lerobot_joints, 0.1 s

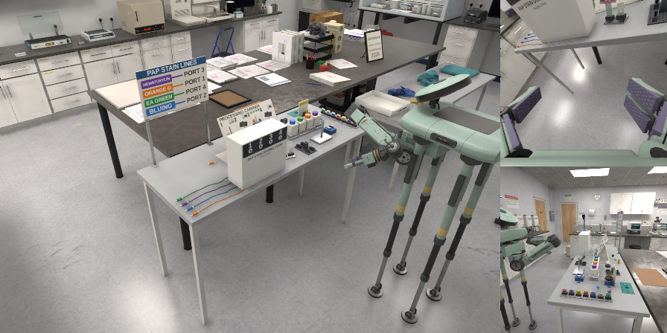R joints -21 119 -67 142 75 -115 -34, 328 390 1002, 67 54 -51, 38 -84 -38, 120. Torso joints 565. Base. Camera -598 1728 2023, 66 -50 -55, -61 -79 -1
{"j1.pos": -21.1, "j2.pos": 118.6, "j3.pos": -67.2, "j4.pos": 141.9, "j5.pos": 75.4, "j6.pos": -115.2, "j7.pos": -34.0, "grip.pos": 100, "t1.pos": 565.2, "forward.pos": 0.0, "left.pos": 0.0, "turn_left.pos": 0.0}

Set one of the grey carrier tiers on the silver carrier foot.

{"j1.pos": -21.2, "j2.pos": 118.4, "j3.pos": -68.1, "j4.pos": 142.4, "j5.pos": 75.0, "j6.pos": -114.9, "j7.pos": -33.4, "grip.pos": 100, "t1.pos": 591.4, "forward.pos": 0.0, "left.pos": 0.0, "turn_left.pos": 0.0}
